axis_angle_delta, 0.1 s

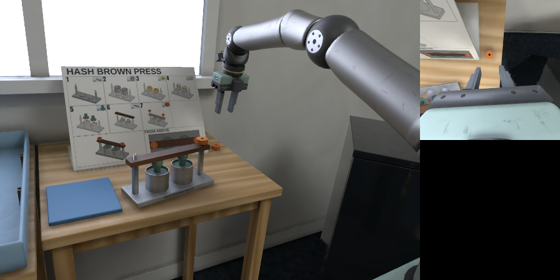R 787 -32 154, 17 2 -98, 11 -99 0, 41. Base. Camera -61 487 421, 81 -46 -36, -46 -88 8

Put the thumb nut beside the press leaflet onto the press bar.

position: 0.2 0.0 -0.9; rotation: 0.00 0.00 1.00 1.0
